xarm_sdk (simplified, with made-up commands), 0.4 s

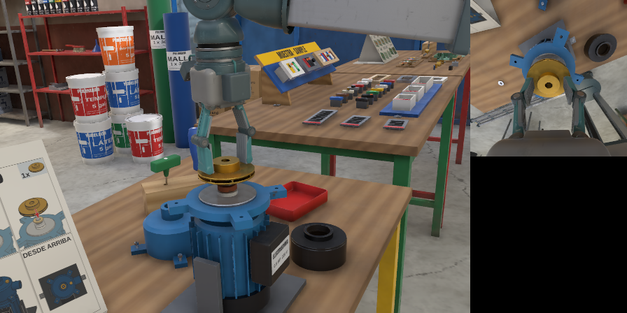R 820 167 248, 0 0 -100, -42 -91 0, 54. Base. Camera 490 680 451, 50 -81 -31, -86 -51 -5
arm.set_servo_cartesian([820.4, 167.2, 248.1, 179.9, -0.1, -24.6])
arm.set_gripper_position(481)
base.move(0.0, 0.0, 0.0)

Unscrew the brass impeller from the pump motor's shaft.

arm.set_servo_cartesian([820.3, 167.1, 247.8, 179.9, -0.1, -85.8])
base.move(0.0, 0.1, 0.0)
